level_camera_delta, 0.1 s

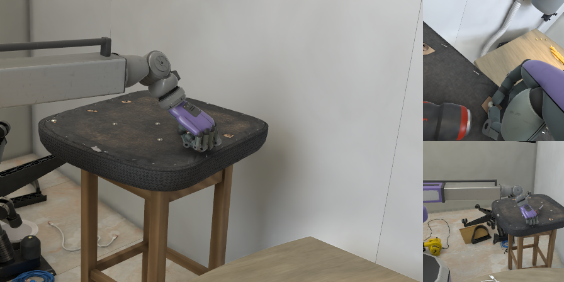R 13 588 1496, 6 99 16, 93 1 -36, 0, tips 16 38 104, 19 57 104, 7 33 77, -8 30 70, -17 31 62. Camera 783, 2 35 94, 100 -7 0

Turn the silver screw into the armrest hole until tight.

R499496500501505498500t500499500i500501500m500500499r500499499l500500498
